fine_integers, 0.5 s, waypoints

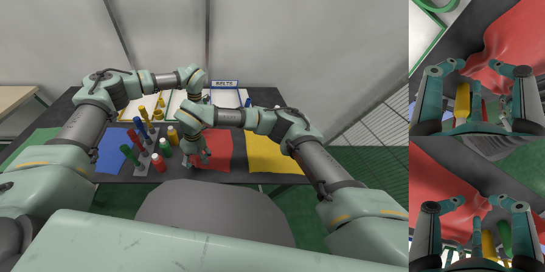R 366 91 880, -3 1 -100, -11 99 1, 50, tips 0 -33 146, 28 16 147, -28 16 147. L 541 116 881, -14 -2 -99, -6 -100 2, 50, tips 0 33 146, 29 -16 147, -28 -16 147. Base. Head 8 52. Camera 101 12 1384, 61 9 -79, 14 -99 0
36556,9113,87983,1750,-31077,-159,4975,0,-3313,14642,2839,1637,14662,-2838,1631,14679,54095,11595,88099,31130,-912,-2240,4977,0,3291,14647,2858,-1641,14688,-2841,-1637,14706,0,0,0,1409,9078

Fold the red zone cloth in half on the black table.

34022,4911,88406,8657,-29324,-341,5205,0,-3497,14644,2939,1737,14662,-2938,1731,14679,57768,6361,88578,30815,-7240,1355,5205,0,3391,14647,3011,-1691,14691,-2941,-1737,14706,2,-1,-2,1404,9075
